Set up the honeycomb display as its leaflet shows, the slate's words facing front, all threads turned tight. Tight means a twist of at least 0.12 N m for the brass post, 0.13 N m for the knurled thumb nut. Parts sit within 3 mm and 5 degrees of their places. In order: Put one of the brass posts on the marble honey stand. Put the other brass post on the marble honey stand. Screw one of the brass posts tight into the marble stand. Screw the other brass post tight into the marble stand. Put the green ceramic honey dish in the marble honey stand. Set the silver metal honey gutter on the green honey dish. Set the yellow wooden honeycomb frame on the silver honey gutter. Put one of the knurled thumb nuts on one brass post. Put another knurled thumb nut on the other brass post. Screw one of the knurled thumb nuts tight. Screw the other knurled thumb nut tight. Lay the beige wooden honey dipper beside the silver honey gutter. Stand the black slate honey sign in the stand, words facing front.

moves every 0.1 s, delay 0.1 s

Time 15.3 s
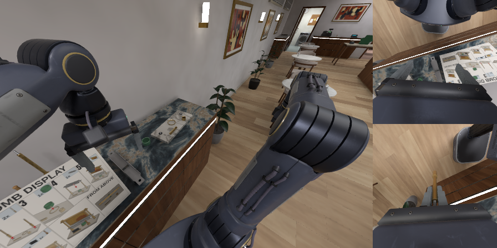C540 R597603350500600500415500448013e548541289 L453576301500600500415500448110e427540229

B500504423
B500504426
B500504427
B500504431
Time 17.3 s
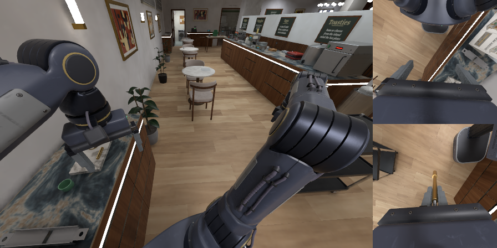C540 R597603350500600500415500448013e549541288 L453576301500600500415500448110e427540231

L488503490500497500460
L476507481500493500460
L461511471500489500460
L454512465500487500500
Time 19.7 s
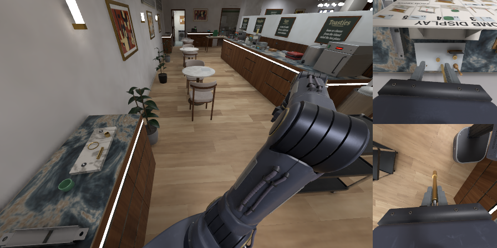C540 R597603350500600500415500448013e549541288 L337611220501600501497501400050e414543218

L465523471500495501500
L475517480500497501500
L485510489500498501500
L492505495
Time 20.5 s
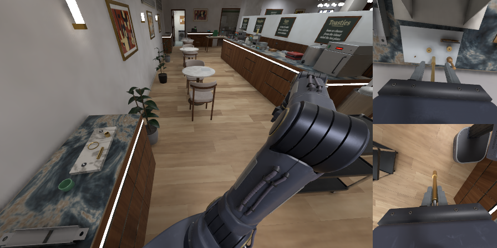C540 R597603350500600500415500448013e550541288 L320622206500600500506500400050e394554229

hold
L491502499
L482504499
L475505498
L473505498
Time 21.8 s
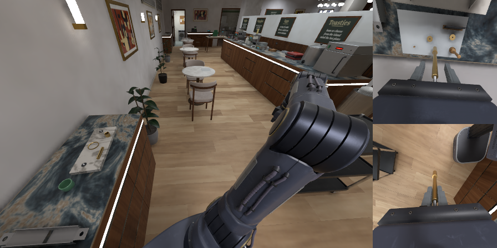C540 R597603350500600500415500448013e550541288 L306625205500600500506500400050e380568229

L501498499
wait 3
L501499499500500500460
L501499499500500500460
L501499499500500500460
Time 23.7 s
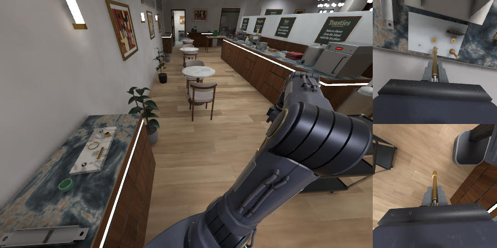C540 R591603351500600500421500439013e548540286 L309610212500600500519500402012e384564230

R477501503500488501500 L532472551501476500500e534475522
R476500503500487501500 L535480552501477500500
R475501503500486500500 L538486553500477500500
R475501503500486500500 L539493551500478500500
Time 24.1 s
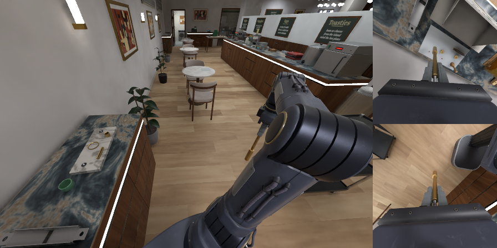C540 R581604352500600500433500426013e545539283 L321599233500600500551500414012e398553239

R475500503500486501500 L541498551501479499500
R474500503500486501500 L543503550501479499500
R474500503501486500500 L543506549501479500500e535489507
R474500503501486500500 L546508549501480500500e536492510
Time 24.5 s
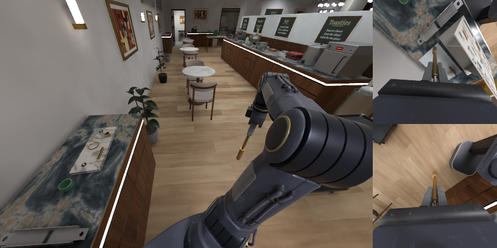C540 R570604354500600500450499414013e544539281 L338598255500600500576500434012e415545241

R475501503500486500500 L546509547500480500500e534494512
R474501503500486500500 L548511545500480499500e534495513
R474501503500486500500 L549512543500481499500
R474500503500487501500 L549512540500481500500
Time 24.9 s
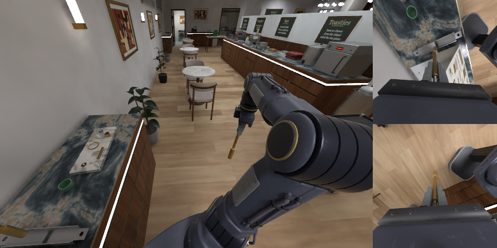C540 R559605356500600500469500405013e544539279 L358602276500600500592500460012e430542245

R475500502500487501500 L551512539500480500500
R479500502500488500500 L552511536500480500500
R480500502500489500500 L555510535500480500500
R482500502500491501500 L555506531500480500500
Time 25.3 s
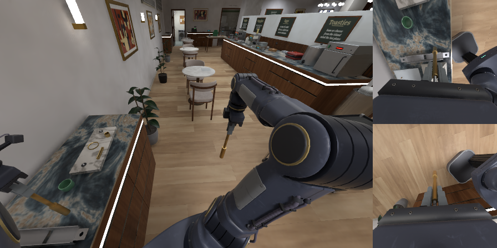C540 R548606357500600500488500401013e546539279 L379608293500600500599500488012e446543252

R485500501500492501500 L556502527501479499500
R489499500501494500500 L548499519501482499500
R491498499501495500500 L537497511500487500500
R493498499500497500500 L523497505500492500500
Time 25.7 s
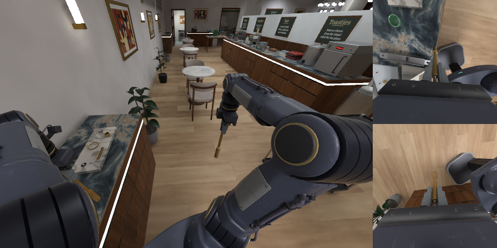C540 R542606358499600500499500400013e547540280 L400610304500600501599500514012e463546255

L509498502500496500500
hold
hold
hold
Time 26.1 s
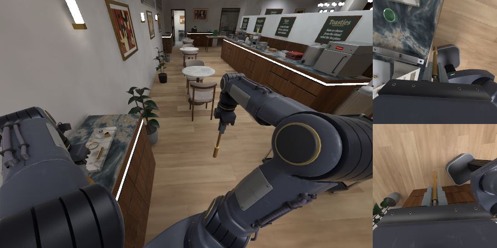C540 R540606359500600500503500400013e548540281 L408610307500600500597500525012e468548256

hold
hold
R500499498 L499499497
R501499498 L498499497
hold
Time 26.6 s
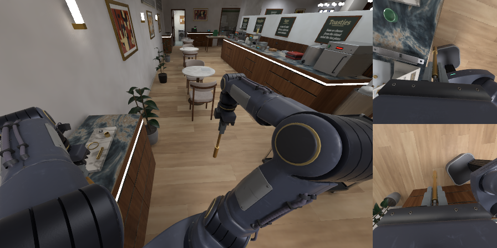C540 R540606358500600500502500400013e548540281 L408610306500600500597500524012e468548256

hold
hold
B501499502
B504494507
B508488515
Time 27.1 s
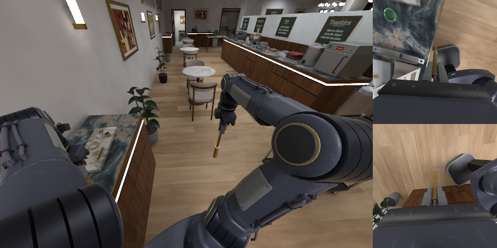C540 R540606359500600500502500400013e548540281 L408609306500600500597500524012e468548256

B513482524
B517476532
B522469540
B526464548
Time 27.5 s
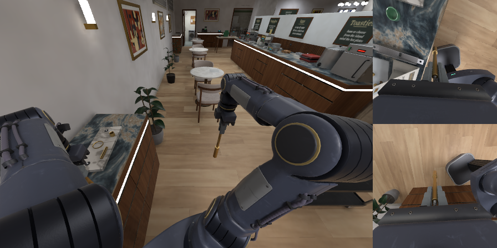C540 R540606359500600500502500400013e548540279 L408610306500600500597500524012e467548255

L501499500 B530459555
B533456559
B537452566
B540449570
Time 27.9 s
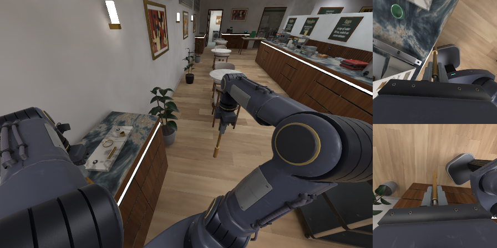C540 R540606359500600500502500400013e547540277 L408609306500600500597500524012e467548254

B542446574
B542445575
B543444576
B545443578
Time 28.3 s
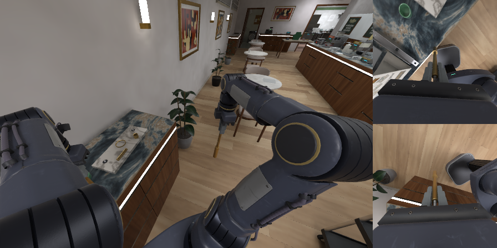C540 R540606359499600500502500400013e547540276 L408609306500600500597500524012e466548253

B544443578
B545442579
B543445576
B541447573
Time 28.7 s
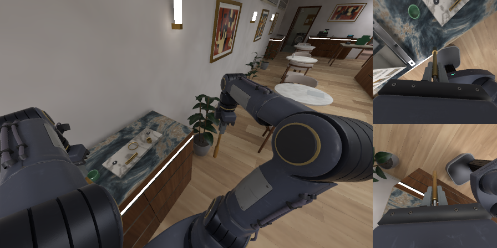C540 R540607359499600500502500400013e547540276 L408609306500600500597500524012e466548253

B539449569
B536453564
R499498497 B534456560
B530460553
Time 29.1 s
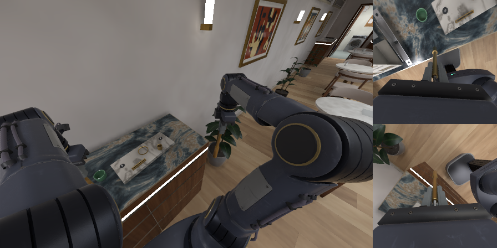C540 R540606358500600500502500400013e547540281 L407609306500600500597500524012e467548255

B525466546
B521470540
B517476532
B512482523
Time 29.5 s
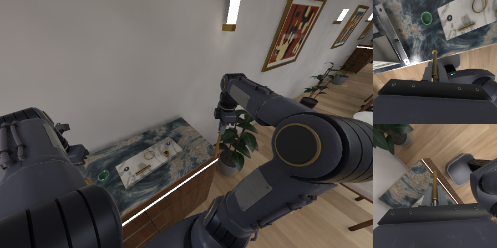C540 R540606358500600500502500400013e547540278 L408610306500600500597500524012e467548254

B508489515
B504495507
hold
hold
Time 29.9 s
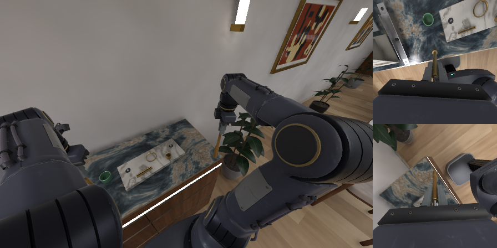C540 R540606358500600500502500400013e547540280 L408610306500600500597500524012e468548255

hold
hold
hold
hold
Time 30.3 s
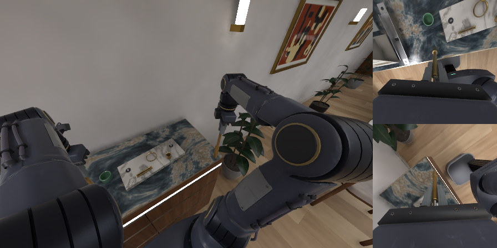C540 R540606358500600500502500400013e548540281 L408610306500600500597500524012e468548255

hold
R488498503500489500500 L501497506
R475497508500477500500 L504495516
R462495513500466500500 L506493526
R453492516501458501500 L508492533
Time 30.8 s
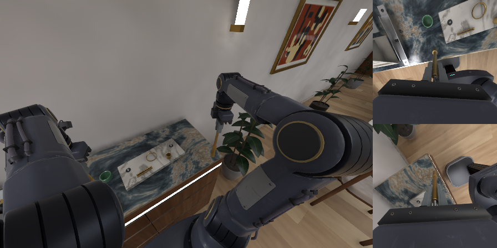C540 R535606361500600499519500402013e550541284 L408609310500600500597500524012e467549258

R448489518501454501500 L509491538
R447488518500453501500 L511491541
R447488519500453500500 L511493541501501500500
R445488520501452501500e491530565 L511496539
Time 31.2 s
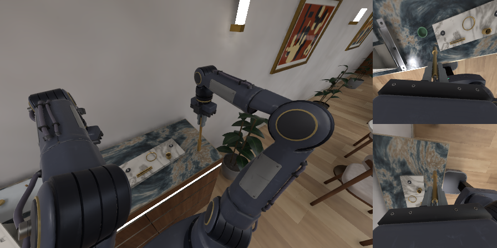C540 R515602368500600499574500433013e558547303 L412605326500600500597500525012e465553267

R445491520501452501500e479531562 L508502531
R447496520500453501500 L505507521
R449503520500453501500 L502508511
R454511519501455501500 L500507505
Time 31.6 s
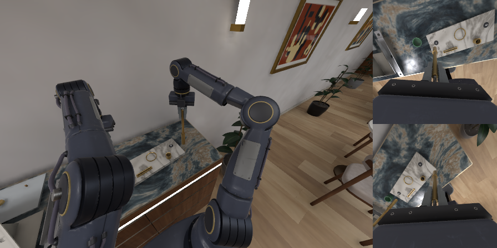C540 R492599377500600500600500498013e550560329 L416606340500600500597500524012e461559276

R465517516501464500500 L500505501
R476520512501475500500 L500503499
R487516507500486501500 L500501498
R495510503 L500500498
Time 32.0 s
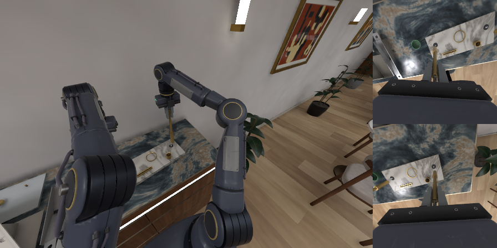C540 R476606385500600500587500550013e537569340 L417609342500600500597500524012e462560277

R499504500500499500500
R500502499 L499499498
hold
hold
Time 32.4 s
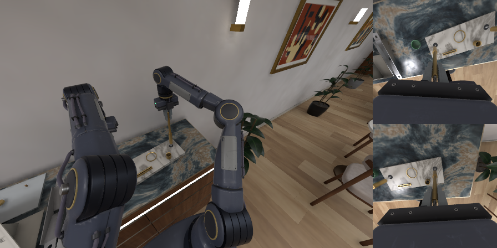C540 R475609386500600500584500554013e536570342 L416609342500600500597500524012e462560277

R500499498
hold
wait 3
R498505501 L500506502
R497512504 L500513505
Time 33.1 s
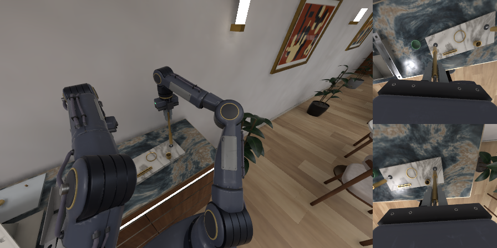C540 R475610387500600500584500554013e537570342 L416610342500600500597500524012e462560277

R497515505 L499515506
R498512503 L499512504
R499508501 L500509501
R500506499 L500506499500501500500
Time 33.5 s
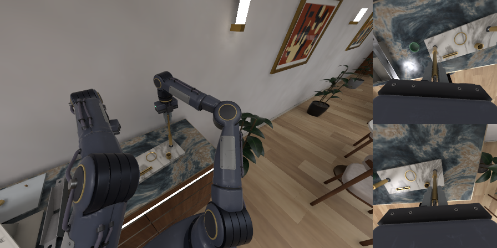C540 R474616389500600500584500554013e536573343 L416616344500600500597500524012e462563280

R499505498 L500505498
R499504498 L500505498
hold
R500499498
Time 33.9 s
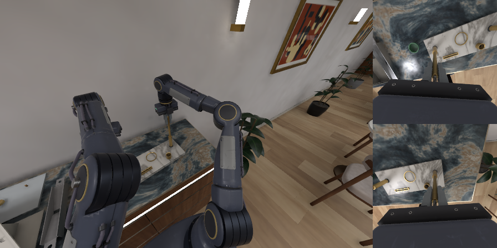C540 R474619389500600500584500554013e537574344 L416619344500600500597500523012e462563280

L500498499
hold
R500499498
R499500498 L500499498
R499501498500504500500 L500501497500503500500
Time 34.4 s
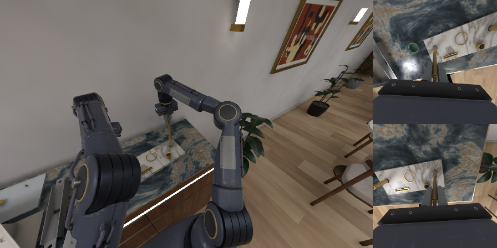C540 R474619389500600500584500554013e537574344 L416619344500600500597500523012e462563280

R500501498500523500500e499501501 L499501497500522500500e497498500
R500501498500545500500 L499501497500543500500
R500501499500555500500 L499501498500554500500
R500501498500557500500 L498501498500556500500
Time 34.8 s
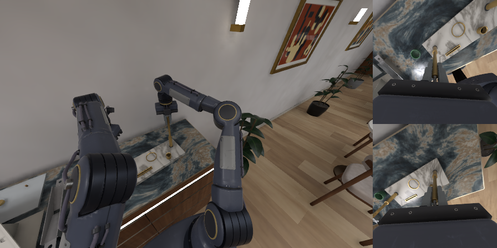C540 R473619389500600500597500524013e536573344 L416619344500600500600500491012e461562279

R500501498500558500500e497496496 L498501498500556500500e488493495
R500501498500558500500 L498501498500556500500
R501501498500557500500 L499501498500555500500
R501501498500557500500 L499501499500555500500
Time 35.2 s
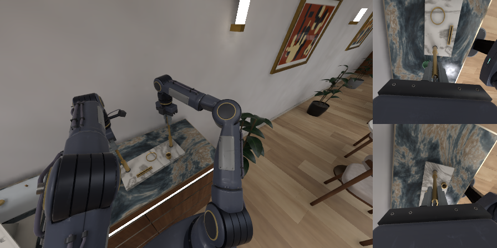C540 R473619389500600500582500443013e535570341 L416619344500600500561500421012e456558276

R501501498500557500500 L499501499500555500500
R501501498500557500500e497496497 L499501499500555500500e488496497
R501501498500558500500 L499501499500556500500
R501501497500557500500 L499501499500555500500
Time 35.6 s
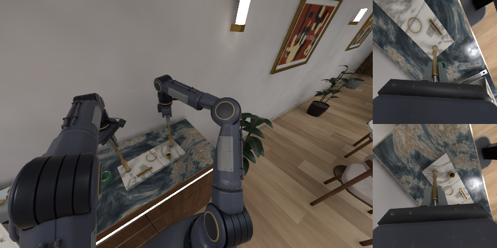C540 R474619389500600500503500400013e534567339 L416619345500600500475500403012e450555274

R500501497500558500500 L499501499500556500500
R500501497500557500500 L499501499500555500500
R500500497500557500500e496496496 L500501499500555500500e488499498
R500500497500557500500 L500501499500555500500
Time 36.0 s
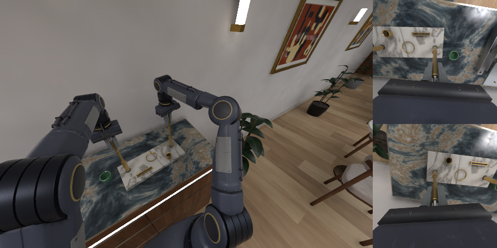C540 R474619389500600500427500431013e532564336 L416619345500600500412500453012e444553272

R500500497500557500500 L500501499500555500500
R500500497500557500500 L500501499500556500500
R500500497500558500500 L500501498500557500500
R500500497500557500500 L501501498500555500500
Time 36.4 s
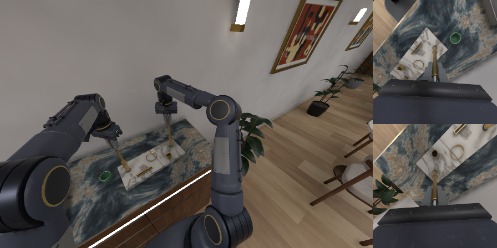C540 R474619389500600500400500509013e530561334 L416619345500600500406500533012e438552270

R500500497500557500500e495497497 L500501498500554500500e490501499
R499500497500558500500 L500500498500556500500
R499500497500558500500 L501500498500556500500
R499500498500557500500 L500500497500555500500
